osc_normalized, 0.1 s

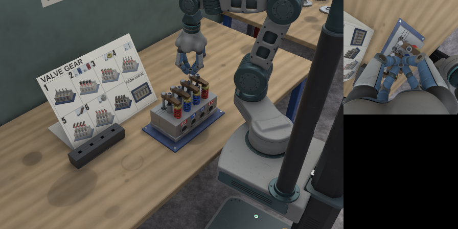R 417 -60 232, 0 -1 -100, -94 34 -1, 13, tips 0 -15 157, 16 0 157, 0 17 157, -16 0 157. Base. Camera -172 883 996, 43 -61 -67, -82 -58 -1

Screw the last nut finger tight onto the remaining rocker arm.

[-0.009, 0.017, -0.032, 0.001, 0.001, 0.037, 1.00, 0.000, 0.000, 0.000, 0.000, 0.000, 0.000, 0.000, 0.000, 0.000, 0.000, 0.000, 0.000, 0.000, 0.000, 0.000]
